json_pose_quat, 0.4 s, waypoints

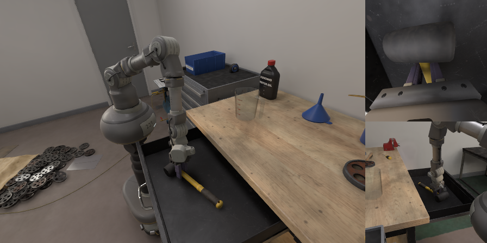R 438 -199 766, 7 -26 -96, 41 89 -21, 24. Camera 757 -713 1417, -40 76 -51, 91 40 -12
{"arm": {"position": [0.438, -0.199, 0.766], "rotation": [0.060, 0.204, 0.970, -0.121], "gripper": 0.024}}

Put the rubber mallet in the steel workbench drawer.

{"arm": {"position": [0.437, -0.198, 0.765], "rotation": [0.061, 0.204, 0.970, -0.120], "gripper": 0.036}}
